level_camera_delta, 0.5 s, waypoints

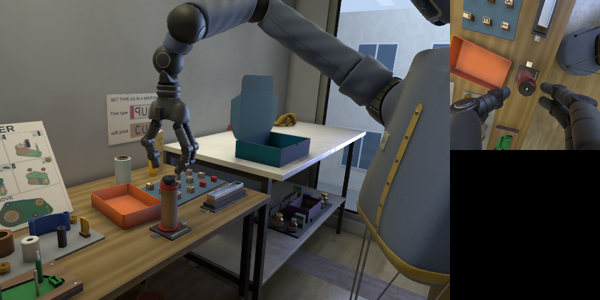R -138 245 795, 1 100 0, 92 -1 -39, 55, tips 0 -40 176, 15 38 178, -15 38 178. Camera 438, 1 25 97, 100 -5 0

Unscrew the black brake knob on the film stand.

R500533496500481500491t500505500i500495500m500495500
